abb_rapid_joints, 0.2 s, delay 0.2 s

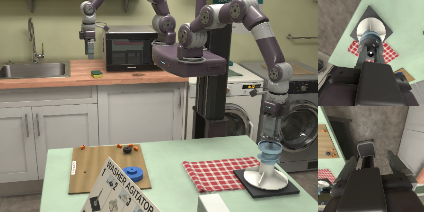R joints -3 19 22 94 0 45 3, 458 -166 357, 0 -1 -100, 0 -100 1, 94. L joints 106 54 10 78 0 39 8, -71 653 216, 0 0 -100, 91 41 0, 25. Torso joints 934. Base. Camera 734 1714 761, -31 -89 -34, -95 32 2
T_ROB_R: MoveAbsJ [-3.1,18.8,21.9,94.0,-0.3,45.1,3.3], vmax, fine, tool0;
T_ROB_R: g_MoveTo 94.0;
T_ROB_L: MoveAbsJ [105.9,53.9,9.6,78.1,0.4,38.5,7.8], vmax, fine, tool0;
T_ROB_L: g_MoveTo 25.4;
Set_torso [934.5];
Set_base [0.0,0.0,0.0];

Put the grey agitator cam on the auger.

T_ROB_L: MoveAbsJ [106.0,58.0,10.7,75.8,0.4,35.4,7.7], vmax, fine, tool0;
T_ROB_L: g_MoveTo 0.4;
Set_base [0.1,0.0,0.0];
